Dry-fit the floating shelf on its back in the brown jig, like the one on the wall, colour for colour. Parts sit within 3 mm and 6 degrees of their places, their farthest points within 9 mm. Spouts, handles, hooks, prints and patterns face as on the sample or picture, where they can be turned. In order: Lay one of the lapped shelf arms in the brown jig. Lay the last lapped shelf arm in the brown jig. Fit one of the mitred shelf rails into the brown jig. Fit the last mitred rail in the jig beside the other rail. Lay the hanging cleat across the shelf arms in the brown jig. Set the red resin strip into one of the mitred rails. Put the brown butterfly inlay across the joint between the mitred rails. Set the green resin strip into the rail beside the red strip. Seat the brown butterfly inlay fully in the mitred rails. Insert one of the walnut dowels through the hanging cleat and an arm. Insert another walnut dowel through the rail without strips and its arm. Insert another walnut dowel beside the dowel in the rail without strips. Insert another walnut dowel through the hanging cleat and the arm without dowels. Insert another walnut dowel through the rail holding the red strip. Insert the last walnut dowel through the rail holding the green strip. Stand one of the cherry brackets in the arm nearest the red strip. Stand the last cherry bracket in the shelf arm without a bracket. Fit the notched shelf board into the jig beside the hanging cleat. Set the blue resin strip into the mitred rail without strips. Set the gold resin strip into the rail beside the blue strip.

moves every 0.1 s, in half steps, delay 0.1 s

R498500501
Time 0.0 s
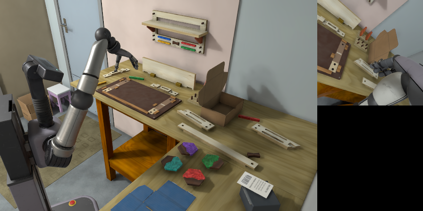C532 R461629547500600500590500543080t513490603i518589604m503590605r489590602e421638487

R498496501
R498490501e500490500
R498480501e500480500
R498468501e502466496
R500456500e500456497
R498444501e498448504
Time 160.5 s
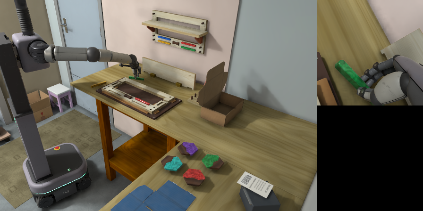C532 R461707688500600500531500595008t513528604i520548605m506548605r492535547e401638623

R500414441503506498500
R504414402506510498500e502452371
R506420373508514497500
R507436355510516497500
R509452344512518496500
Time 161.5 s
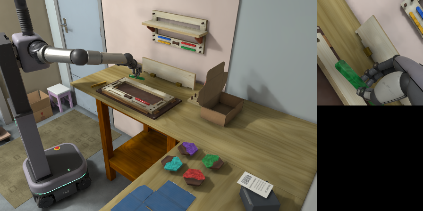C532 R466686640506599512548487587008t513528605i520548605m506548605r492536547e391627574

R508504332511520495500
R508512332511520495500
R507520333511518495500
R507532341508518494500
R505540354508516494500
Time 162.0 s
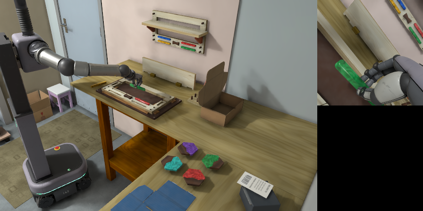C532 R469687609511598518557479579008t513528605i520548605m506548605r492536547e382632562

R502546388507514495500
R497546424
R492532461
hold
R489504498498502501500
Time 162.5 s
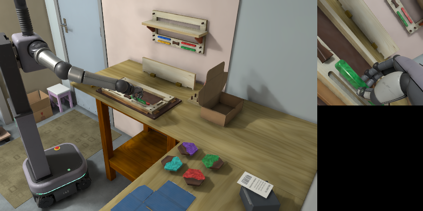C532 R472696587516596522562473573008t513528605i520548605m506548605r492536547e379635560

R487500502498502501500
hold
hold
R487506506
R486512508497500502500
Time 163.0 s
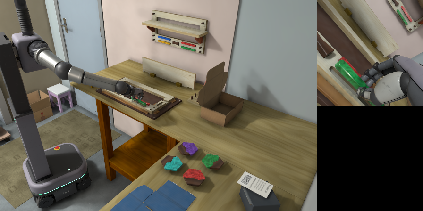C532 R472697586517596521563473573008t513528605i520548605m506548605r492536547e380635560

R487518509
R487516506
R486512505
R484504502500498503500
R483500500
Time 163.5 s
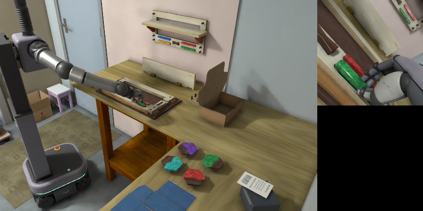C532 R472700587517597520563474573008t513528605i520548605m506548605r492536547e381635561

R483500500496500505500
R485500503486500512500
R489500508476500522500
R491500511466500529500
R492500513463500531500e548492557
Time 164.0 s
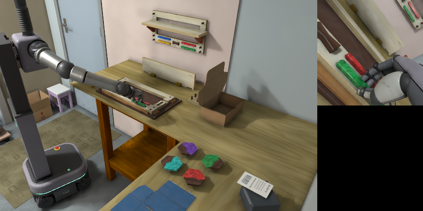C532 R472701587510599514563483575008t513528604i520548605m506548605r492536547e383634564

R490502510470502524500
R489502508
hold
hold
hold
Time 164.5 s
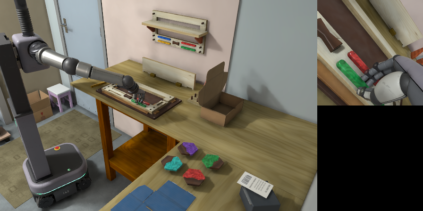C532 R472702587498600499565502576008t513528605i520548605m506548605r492536547e387632568

hold
R485502503t501507498i499496499m500496499
Rt500501500i500499500m500499500
Rt500498500i500502500m500502500
R485498503t500497500i500503500m500503500
R485484503t500497500i500504500m500505500
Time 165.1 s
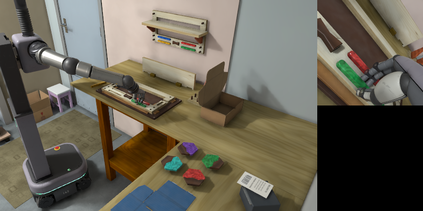C532 R472702587498600499565502576011t513526605i520550605m506549605r492536547e387632568

R485468503t500496500i500505500m500505500
R486454505t500498500m500504500
R485448506r500499503
R483460504r500498505
R485476503r500498506
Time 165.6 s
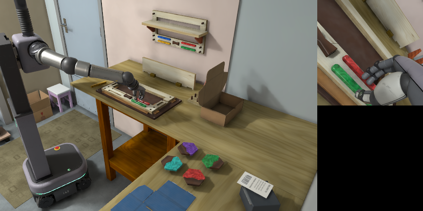C532 R472695587498600499565502576019t513523605i520555605m506555605r492535550e386631566

Rt500501500r500499505
hold
Rr500500502
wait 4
R485498506
hold
hold
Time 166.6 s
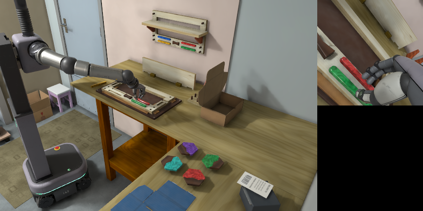C532 R472694587498600499565502576018t513524605i520555605m506555605r492534555e385631566

hold
R497502517500500500500t500505500i499496500m500496500
R506506530t500506500i499495500m500495500
R512512538502498499500t500506500i500495500m500495500
R512518538t500506500i500495500m500495500
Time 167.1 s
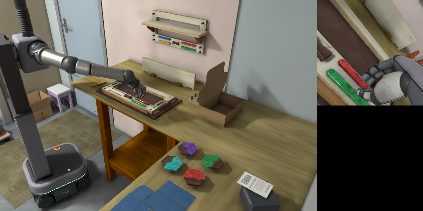C532 R474694590498600499565502576011t513528605i520551605m506551605r492534555e387630568

R505514528t500505500i500495500m500495500
R496508518499500498500t500505500i500495500m500495500
R489502508t500505500i500494500m499495500
Rt500503499i500498499m499499499
Rt500508497i499496498m499496498r500500499
